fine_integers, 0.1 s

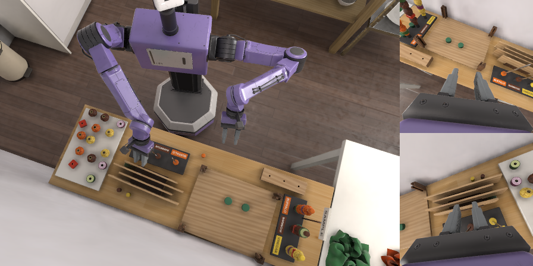R 598 -68 195, 58 -11 -81, -33 -94 -11, 28. L 473 301 249, 67 0 -74, 0 -100 0, 39. Base. Camera 701 207 1303, -23 -3 -97, -12 99 0
59828,-6772,19453,-29343,5525,-9719,2761,47271,30085,24929,29303,7,11314,3859,0,0,0

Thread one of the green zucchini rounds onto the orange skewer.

59914,-8421,17682,-27836,10852,-6697,2461,47279,30132,24910,29304,10,11310,3859,0,-1,4
